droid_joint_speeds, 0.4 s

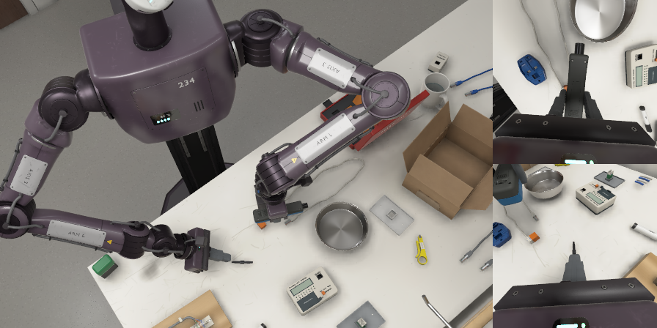R joints 33 51 -88 107 -13 -14 -140, 353 -20 800, 25 66 -71, 94 -35 0, 0. L joints 89 41 -122 126 -62 -19 72, 306 150 878, 0 -1 -100, 99 -14 0, 33. Torso joints 801. Base. Camera 805 15 2151, -46 8 -88, 33 94 -9

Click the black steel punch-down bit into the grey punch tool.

[0.01, 0.01, 0.01, 0.03, -0.01, -0.01, 0.01, 1.00, 0.22, 0.20, -0.16, -0.09, 0.10, 0.19, -1.05, 0.99, -0.009, 0.000, 0.000, 0.000]
